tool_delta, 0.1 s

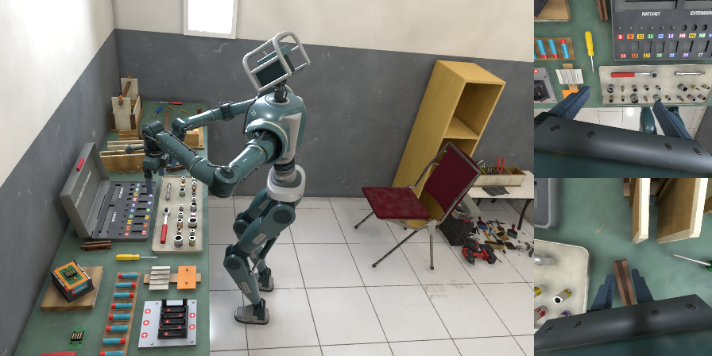R -355 1102 1690, -18 98 -10, -49 0 87, 31. L -312 870 1205, 0 100 0, 12 0 99, 110. Base. Camera 1143, 6 56 83, 99 -11 0

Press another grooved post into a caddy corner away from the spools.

R498500517500500500500
